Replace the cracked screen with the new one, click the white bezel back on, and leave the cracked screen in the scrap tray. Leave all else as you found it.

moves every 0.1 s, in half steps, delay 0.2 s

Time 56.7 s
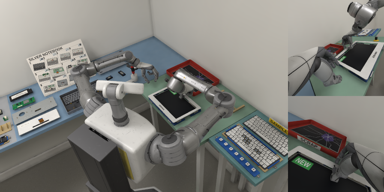C541 R529780567493598521587496549006t517535623i518566624m507549568r489547560e565720477 L476766599520592466402520498033t515474634i526424635m507424635r489456571e367720573

R502512497
R499508497 L500498496
R499506497 L502500492
R499504497t502508497i501493497 L506504485
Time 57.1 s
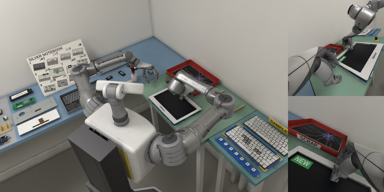C541 R530783567493597521587496549006t517535623i518566624m507549568r489547560e566721476 L476766599520592466402520498033t515474634i526424635m507424635r489456571e367720573

Rt501503499i501498499 L513508475
Rt500499500i500501500 L518510466
L520512463
Rt500498500 L521512461
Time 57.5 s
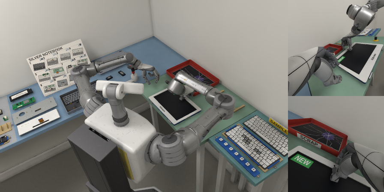C541 R529783567493597522587496549006t517535622i518566624m507549568r489547560e566722476 L477768596520592466402520498033t515474634i526424635m507424635r489456571e367720573

Ri500502500 L522514459
Rt499496500i499504500 L522514459
R499494497t499494500i499508500m500499503r500499503 L519514460
R501486498t499491500i499509500m500499507r500499506 L517512464
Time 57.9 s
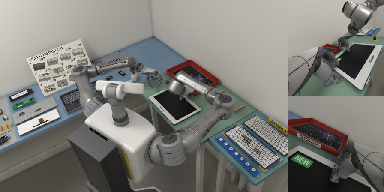C541 R530784567493597521587496549009t517533622i518568624m507549568r489547560e566722476 L482771589519592466402520498033t515474634i526424635m507424635r489456571e367721573

R502474497t498490500i499510500m500498508r500499506 L515508471
R502464497t498489501i499510500m500499508r500499506 L510504480
R507460492503500495500t498489505i499510504m500500505r500499505
R519460488504498489500t497489508i499510507r500498504
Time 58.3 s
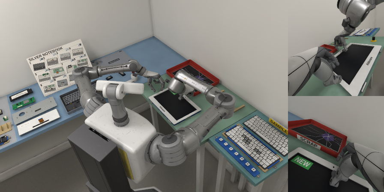C541 R530779567493597522587496549026t515521623i517581624m507546577r489545567e566720476 L485774582519592466402520498033t515474634i526424635m507424635r489456571e368723573

R533470480509496482500t497491509i500507509
R540480475510496476500i500507507m500500501
R544486473512496472500
R543488474511496474500
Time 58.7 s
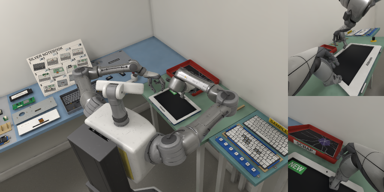C541 R536773564504596527585483551045t512509633i516592634m507547579r489543571e570714473 L485774582520592466402520498033t515474634i526424635m507424635r489456571e368723573

R533492480508496479500t500499500
R523494486505498487500t499498500
R511496493502500492500
hold
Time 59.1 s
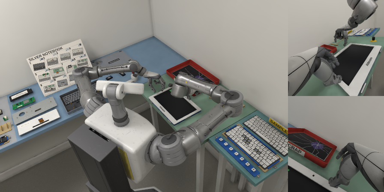C541 R543772561516593533580468551046t512509633i516595635m507547580r489543571e572712470 L485774582520592466402520498033t515474634i526424635m507424635r489456571e368723573

hold
hold
R500506496 L500508496
R500516496 L500516496
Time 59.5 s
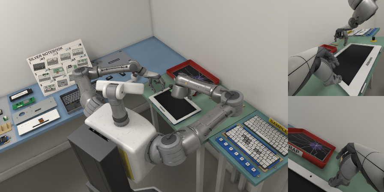C541 R544772561519593533579466551047t512507634i516595635m507547580r489543571e573711469 L485774582520592466402520498033t515474634i526424635m507424635r489456571e368723573

R499522497 L501522498
R499522497 L501522498
R499520497 L499518497
R499514497 L499514497
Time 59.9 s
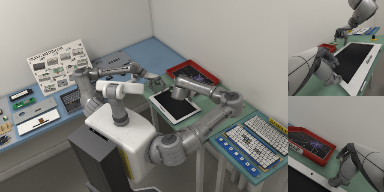C541 R544775561519593533579466551047t512507634i516595635m507547580r489543571e572713470 L486777582520592466402520498033t515474634i526424635m507424635r489456571e369725573

R501512498 L499512497
R503514499 L502512497
Lt499503501
Rt499497501 L504510498
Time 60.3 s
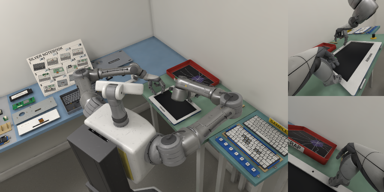C541 R544777560518593533579466551045t512509633i516595635m507547580r489543571e572714470 L485779582520592466402520498032t515472633i526424635m507424635r489456571e369726573

R503498502t499496501
R502484501 Lt499504501
R502472501t499496500e501494498
R501466498t500499500e505490496
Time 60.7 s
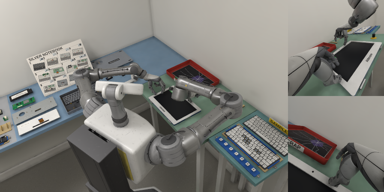C541 R544776561518593532579467551047t512508634i516595635m507547580r489543571e572714470 L485779582519592466402519497032t515473634i526424635m507424635r489456571e369726573

R501478498t500501499e504492498 Lt499504502
R501490498t500502500
Lt499505502
Lt499505501
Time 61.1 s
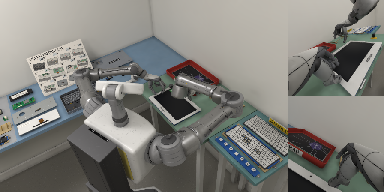C541 R544771561518593533579466551048t511507634i516595635m507547580r489543571e573712469 L485779582519592466402519497032t515473634i526424635m507424635r489456571e369726573

hold
Lt499506500
R500500500
hold
R500500500 Lt499506501
hold
Lt499507501
hold
R503494495t499495499i500504500 L499504497
R506484490t499492499i501508500 L499492497
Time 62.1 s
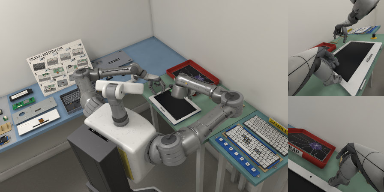C541 R544771561519593533579466551047t511507634i516595635m507547580r489543571e573712469 L486779582519592466402519497033t515473634i526424635m507424635r489456571e369726573

R513468478t498489500i500511500 L499468502t498511501i500496500m500496500
R519450465t498489500i500511500 L498438508t498514500i500493500m500493500
R523436453t498490499i500509499 L494420518t499508499i500490500m500490500e506466506
R526430448i500505499 L492416533t499505499i500489500m500489500e506464506
